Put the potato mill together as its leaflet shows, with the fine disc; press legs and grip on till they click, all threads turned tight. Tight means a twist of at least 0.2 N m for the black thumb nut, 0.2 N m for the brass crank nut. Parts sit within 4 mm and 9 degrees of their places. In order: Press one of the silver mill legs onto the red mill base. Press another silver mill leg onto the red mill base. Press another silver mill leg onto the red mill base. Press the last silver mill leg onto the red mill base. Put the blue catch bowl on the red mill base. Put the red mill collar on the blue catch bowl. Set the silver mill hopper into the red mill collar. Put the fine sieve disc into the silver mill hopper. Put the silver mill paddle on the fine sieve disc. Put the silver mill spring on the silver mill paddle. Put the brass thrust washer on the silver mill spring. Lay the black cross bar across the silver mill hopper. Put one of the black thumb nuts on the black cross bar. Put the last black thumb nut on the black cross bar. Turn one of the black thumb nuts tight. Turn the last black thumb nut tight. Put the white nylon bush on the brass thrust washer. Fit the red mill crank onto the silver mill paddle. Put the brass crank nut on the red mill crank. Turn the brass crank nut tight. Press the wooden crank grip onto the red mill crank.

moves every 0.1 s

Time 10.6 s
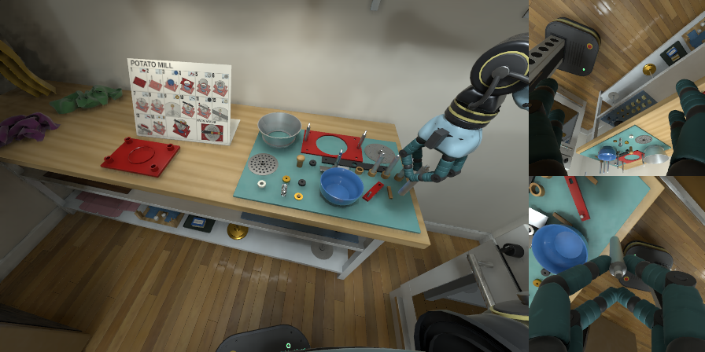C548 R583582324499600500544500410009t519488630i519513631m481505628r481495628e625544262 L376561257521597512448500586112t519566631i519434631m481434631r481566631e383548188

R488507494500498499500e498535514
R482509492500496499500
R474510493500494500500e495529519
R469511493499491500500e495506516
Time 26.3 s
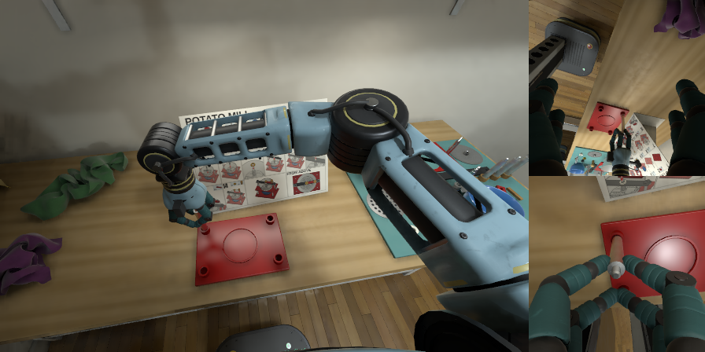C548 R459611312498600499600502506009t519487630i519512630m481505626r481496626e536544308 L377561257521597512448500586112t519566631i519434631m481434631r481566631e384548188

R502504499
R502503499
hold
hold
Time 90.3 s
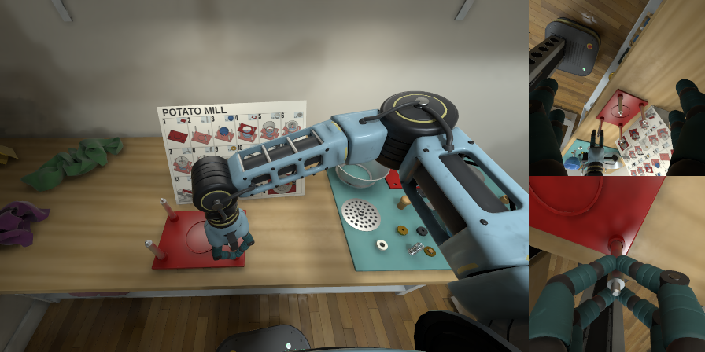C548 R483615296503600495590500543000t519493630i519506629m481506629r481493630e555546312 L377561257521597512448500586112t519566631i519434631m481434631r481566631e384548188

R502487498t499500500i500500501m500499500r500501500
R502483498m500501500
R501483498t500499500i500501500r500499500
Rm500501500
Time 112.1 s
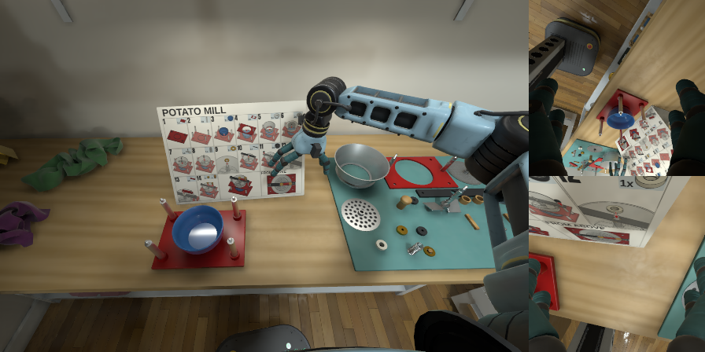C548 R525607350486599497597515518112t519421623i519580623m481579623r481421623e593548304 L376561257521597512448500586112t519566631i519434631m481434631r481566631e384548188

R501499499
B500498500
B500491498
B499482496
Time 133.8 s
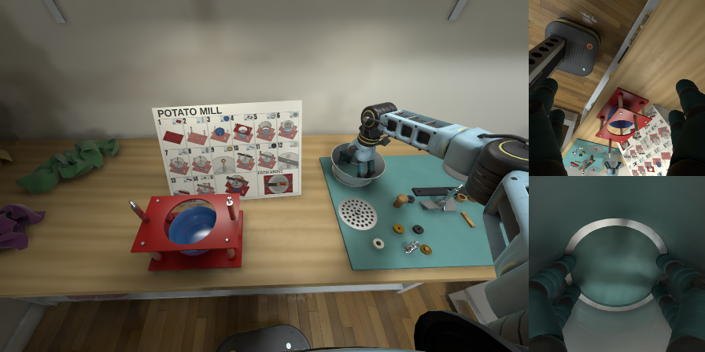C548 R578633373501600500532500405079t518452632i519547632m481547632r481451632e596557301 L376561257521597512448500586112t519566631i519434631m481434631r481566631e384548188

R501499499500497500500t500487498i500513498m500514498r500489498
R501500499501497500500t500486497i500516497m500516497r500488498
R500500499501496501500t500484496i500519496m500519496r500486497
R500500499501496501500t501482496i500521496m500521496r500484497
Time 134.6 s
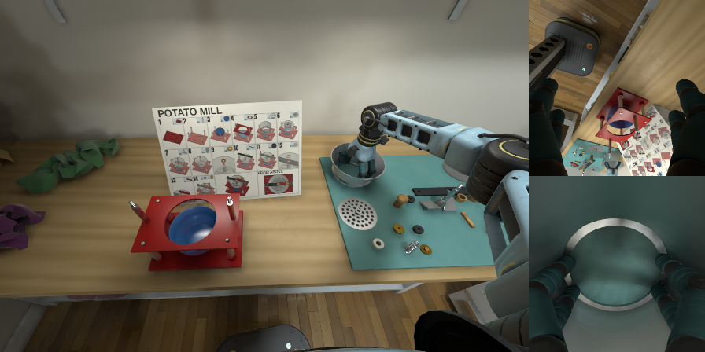C548 R578633373501600500539500408079t518451633i519546633m481546633r481450633e596557301 L376561257521597512448500586112t519566631i519434631m481434631r481566631e384548188

R501489499t501474492i500532490m500533490r500477493
R500475499t502472491i500535489m500535488r500475492
R495456496500498501500t502471490i500537487m500537487r500474491
R487439492500496500500t502469489i500539486m500539485r500472490
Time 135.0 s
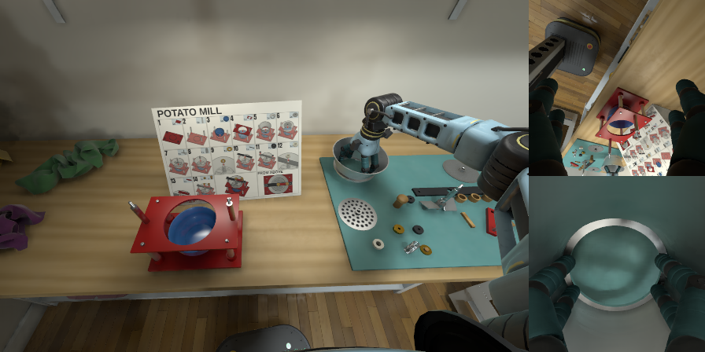C549 R577624372500600501541501409079t518451633i519546633m481546633r481450633e598554300 L376561257521597512448500586112t519566631i519434631m481434631r481566631e384548187

R475433486500492500500t502468488i500541484m500541484r500471490
R462436480500488500500t502466487i500543483m500544482r500469489
R451447475499485500500t502465486i500545481m500546481r500468488
R441459470499482500500t502463485i500547479m500547479r500466487
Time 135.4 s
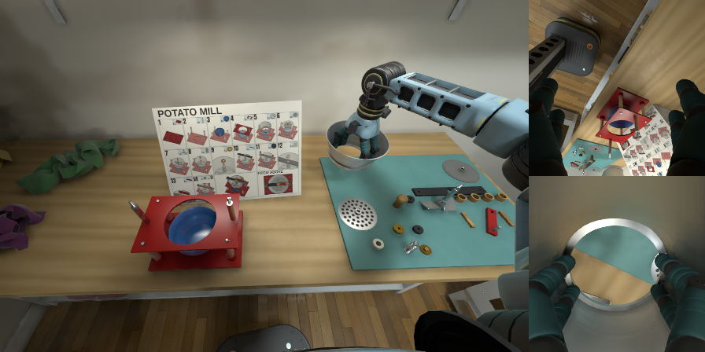C548 R567606367500600501551501414079t518451633i519546633m481546634r481450633e601546298 L376561257521597512449500586112t519566631i519434631m481434631r481566631e384548188

R435469467499480500500t502462484i500548478m500549477r500465486
R431475465499478500500t503461483i500550476m500551475r500463485
R430478465499478500500i500551475m500552474r500462484e481489512
R430479464499478501500t503460483i500552474r500461483e476487514
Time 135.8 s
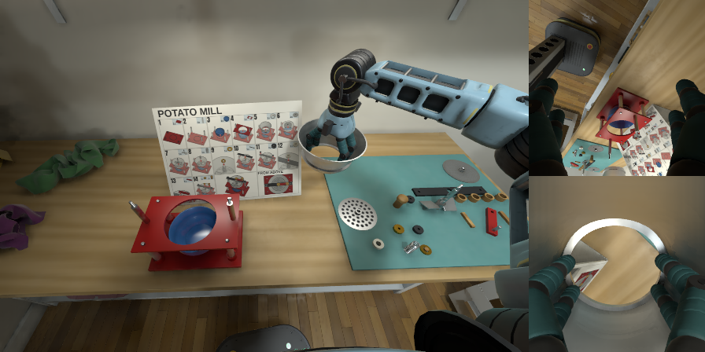C548 R541596354501600501573500431079t518451633i519546633m481546634r481450633e598542300 L376561257521597512448500586112t519566631i519434631m481434631r481566631e384548188

R430480464499478501500r500459482
R431480464499478501500r500458481
R431479464500478500500r500457479
R431479464500478500500r500455478
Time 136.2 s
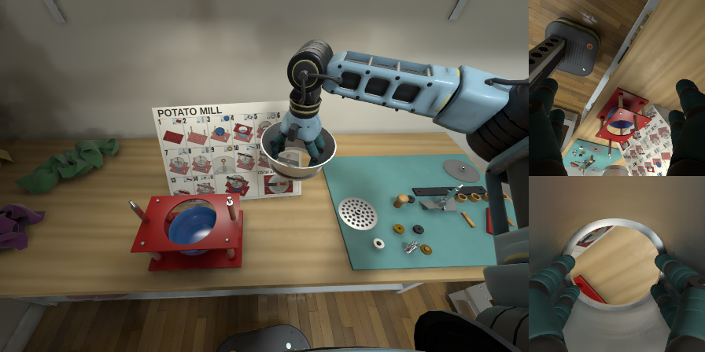C548 R518589342501600501588500453079t518451633i519546633m481546634r481450633e587538305 L377561257521597512448500586112t519566631i519434631m481434631r481566631e384548188

R430480464500478501500r500454477
R430480464499478501500r500453476
R430480464499478501500t504461483r500453475e444487509
R431479464500478501500r500452475e441486505
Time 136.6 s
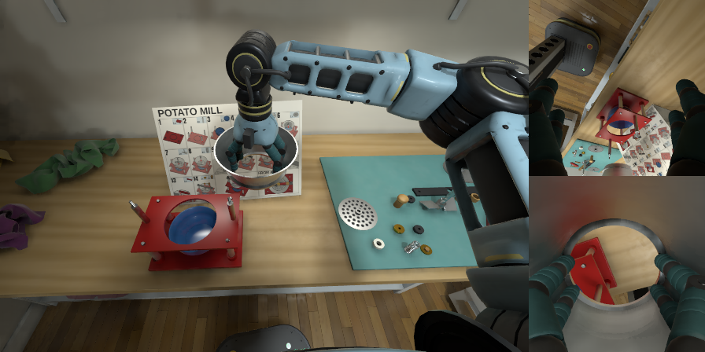C548 R494582330501600501597499477079t518450633i519545633m481545633r481450633e570534310 L377561257521597512448500586112t519566631i519434631m481434631r481566631e384548188

R431480464500478501500e439487500
R431481464500478501500
R432490464500479501500
R434504465500479501500
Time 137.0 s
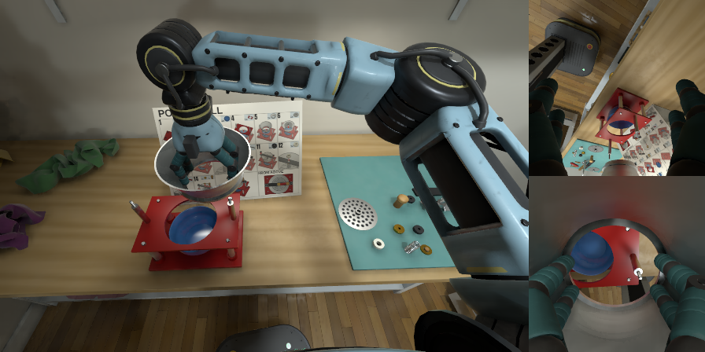C548 R470578318501600501600499503079t518450633i519545633m481545633r481449633e548530309 L377561257521597512448500586112t519566631i519434631m481434631r481566631e384548188

R444524470500482501500
R460544478500487501500
R477552487501493502500t505461483
R491548494
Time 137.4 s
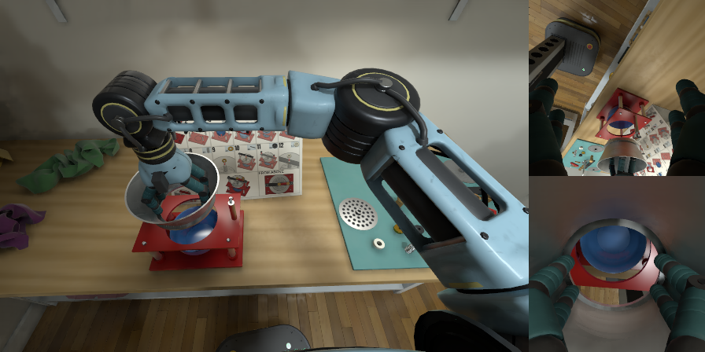C548 R457592311501600501599499517079t518450633i519545633m481545633r481449633e534536306 L377561257521597512448500586112t519566631i519434631m481434631r481566631e385548188

R498538497
R501531498
R501523498
R501514499
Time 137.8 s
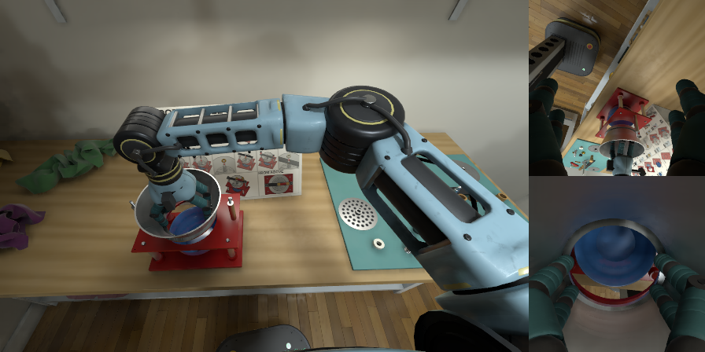C548 R456603311500600501598500517079t518450633i519545633m481545633r481449633e533542307 L377561257521597512449500586112t519566631i519434631m481434631r481566631e384548188

R501506499
hold
hold
Rt506462483
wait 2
R502501500499500500500
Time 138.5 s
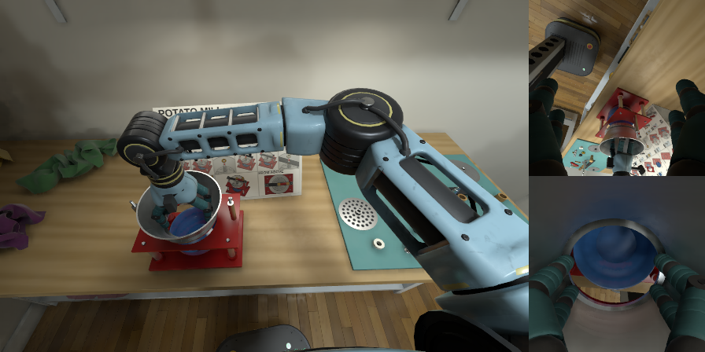C548 R456604311500600501598500517079t518450633i519545633m481545633r481449633e533543307 L377561257521597512448500586112t519566631i519434631m481434631r481566631e384548188

R502503500499500499500
R502505500
R501505499
R501504499
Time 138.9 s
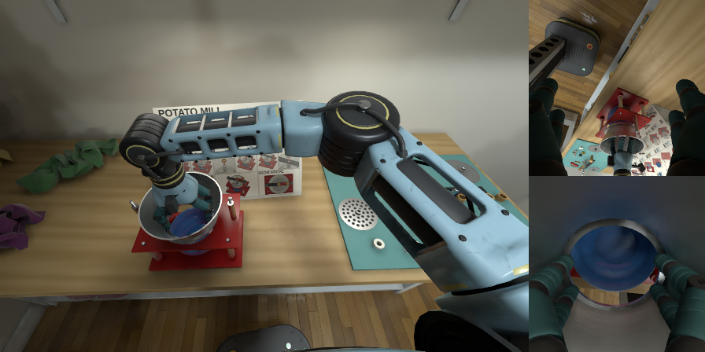C548 R456606311501600500598499517079t518450633i519545633m481545633r481449633e532544307 L377561257521597512448500586112t519566631i519434631m481434631r481566631e384548188

R502504499
R502505499
R502506499t507462483
R501507499
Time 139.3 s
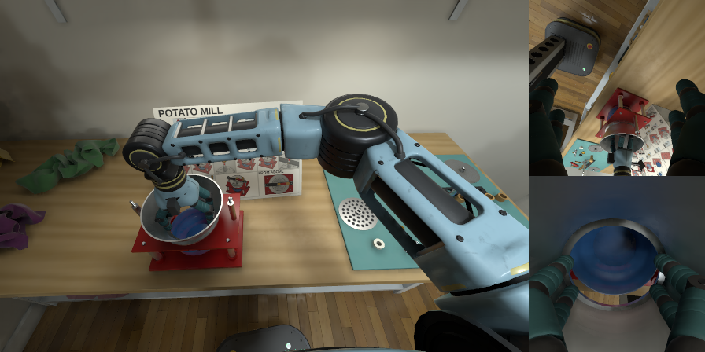C548 R456608311501600500598499517079t518449633i519545633m481545633r481449633e532545307 L377561257521597512448500586112t519566631i519434631m481434631r481566631e384548188

R501506499
R501504498
hold
hold
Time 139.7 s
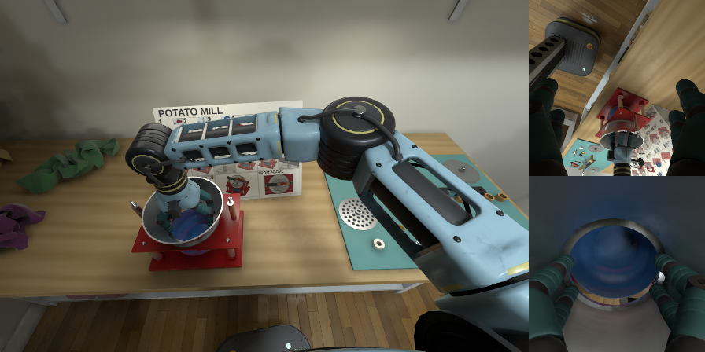C548 R456610311501600500598499517079t518449633i519545633m481544633r481449633e532546307 L377561257521597512448500586112t519566631i519434631m481434631r481566631e384548188

hold
R501499499500498500500t503482493i500524492m500525492r500477491
R501499499500497500500t501501497i500502497m500503497r500500497
R501499500500497500500t501505498i500496498m500497498r500505498
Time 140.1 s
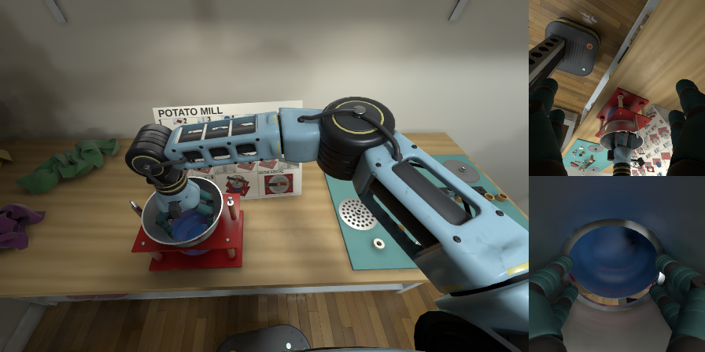C548 R456610311501600501598499519079t519450631i519545631m481544632r481449631e532546307 L377561257521597512448500586112t519566631i519434631m481434631r481566631e384548188

R502499500500497500500t500510499i500490499m500492499r500509499
R502499499500497500500t500513500i500488500m500489500r500512500
R502497499500496500500t500513500i500488500m500488500r500513500
R501484499t500513500i500488500m500488500r500513500
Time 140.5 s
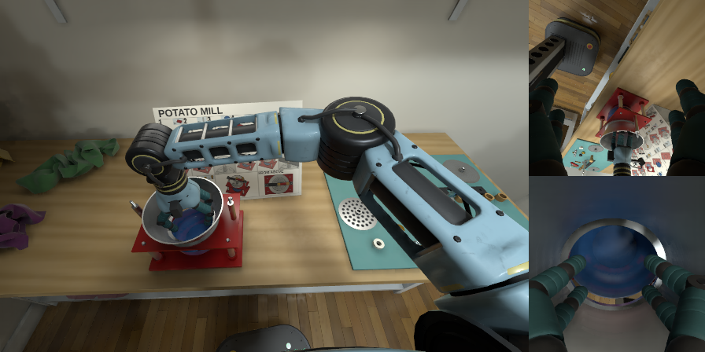C548 R456610311501600500597499523053t519464631i519533631m481534631r481461631e532546307 L377561257521597512448500586112t519566631i519434631m481434631r481566631e384548188

R501469499t500512500i500489500m500488500r500512500
R501454499t500511500i500495500m500495500r500512500
R502444499t500505500i500495500m500495500r500510500
R505436501500501500500t500504500m500497500r500505500
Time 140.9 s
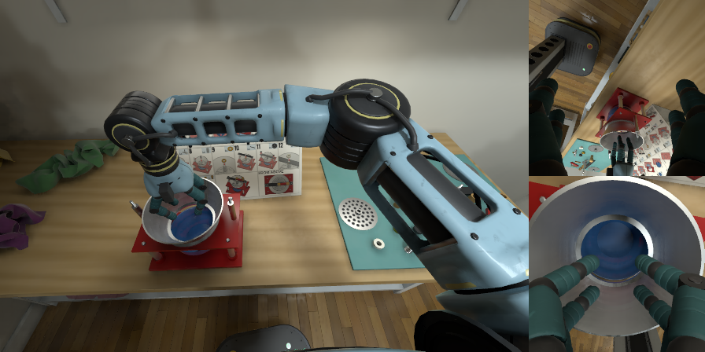C548 R456594311500600501597499524034t519475631i519525631m481526631r481474631e533539307 L377561257521597512448500586112t519566631i519434631m481434631r481566631e384548188

R511432505500503500500t499500500i500499500m500498500r500501500
R527439515500508500500t500512497i500483495m500481494r500517495
R544451525499514500500t500501500i500499500m500498499r500501500
R559473534499519500500t500509498i500486496m500486496r500514496
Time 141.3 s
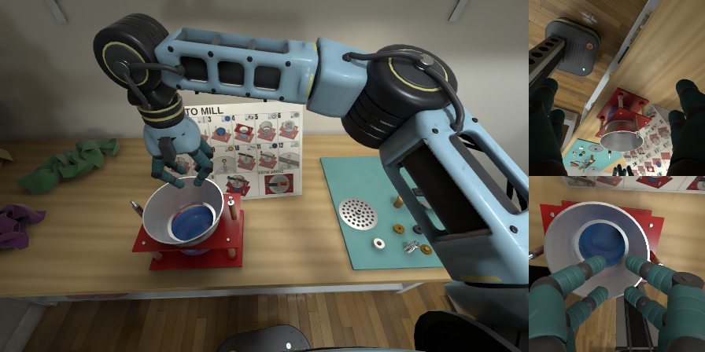C548 R466574317500600501599500514020t519481630i519517629m481516629r481482629e540530307 L377561257521597512448500586112t519566631i519434631m481434631r481566631e385548188

R566491540499521500500t500495502i500507502m500508502r500494502
R570505542499522499500t500496501
R570510542499522499500
R571512542500522499500
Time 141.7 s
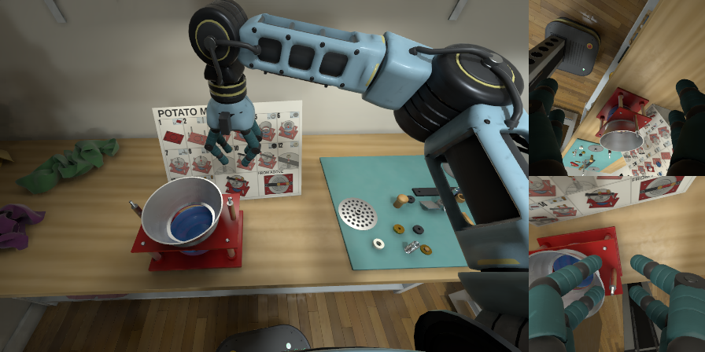C548 R488575332499600500599501488028t519478631i519522631m481522631r481478631e559531310 L377561257521597512448500586112t519566631i519434631m481434631r481566631e384548188

R571512542500522499500
R571513542500523499500e546507494
R571512542500523499500e541506492
R571512542500523499500
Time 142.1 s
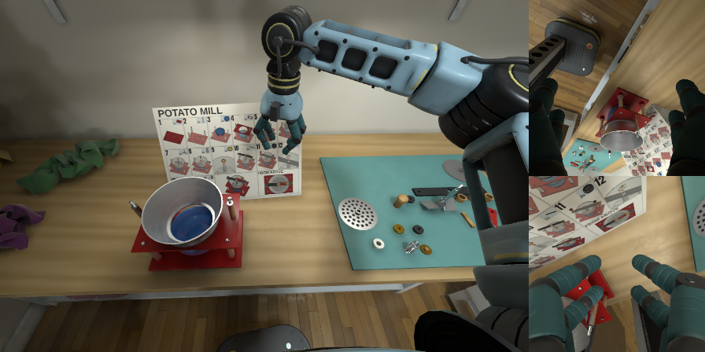C548 R512579347499600500592501462030t519477631i519523631m481523631r481477631e576534308 L377561257521597512448500586112t519566631i519434631m481434631r481566631e384548188

R571512542500522499500
R570514542500522499500
R570517542500522500500
R567525540500521500500
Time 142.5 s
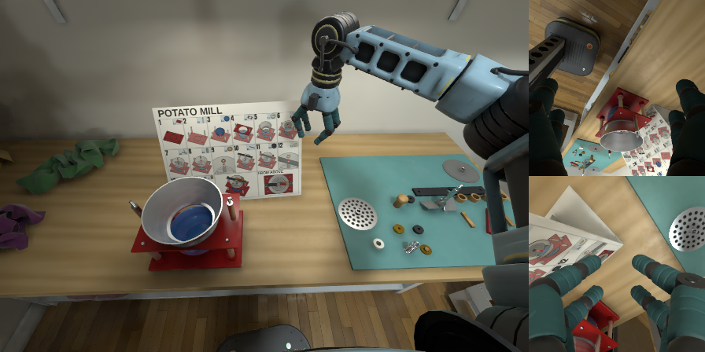C548 R535584362499600499579500439030t519477631i519523631m481523631r481477631e586537306 L376561257521597512448500586112t519566631i519434631m481434631r481566631e384548188

R562535537501520499500
R552550530501516499500
R540562523501513499500
R526566514501508499500
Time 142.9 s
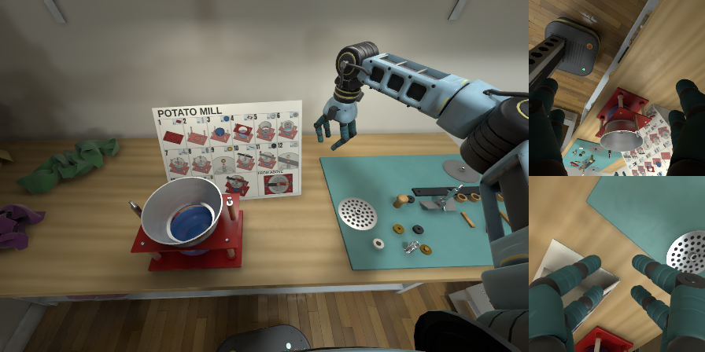C548 R550598372499600499568500426030t519477631i519523631m481523631r481477631e589544305 L376561257521597512448500586112t519566631i519434631m481434631r481566631e384548188

R515562508
R507552503501502500500
R503543500
R501535499
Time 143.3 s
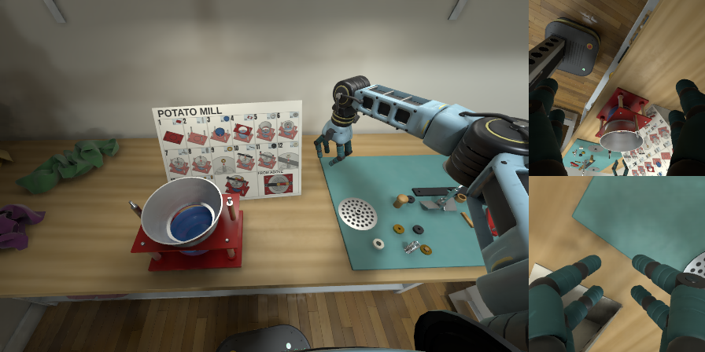C548 R554617374499600499564500424030t519477631i519523631m481523631r481477631e588552306 L377561257521597512448500586112t519566631i519434631m481434631r481566631e384548188

R500529499
R500519499
hold
R501503499
